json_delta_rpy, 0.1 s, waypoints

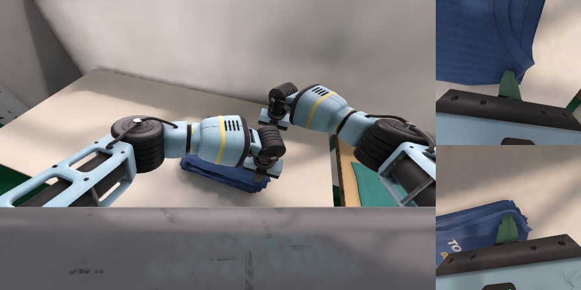R 572 -219 880, 1 0 -100, -35 -94 0, 0. L 369 -146 880, 2 -6 -100, -34 -94 5, 0. Base. Head 0 52. Camera 90 0 1433, 62 0 -79, 0 -100 0

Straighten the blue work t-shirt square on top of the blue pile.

{"right": {"position": {"x": 0.1, "y": -0.1, "z": -0.3}}, "left": {"position": {"x": 0.2, "y": -0.2, "z": 0.4}, "rotation": {"roll": -0.1, "pitch": 0.5, "yaw": 0.0}}, "base": {"forward": -0.1, "left": -0.5, "turn_left": 0.0}, "head": {"pan": -0.6, "tilt": 0.1}}
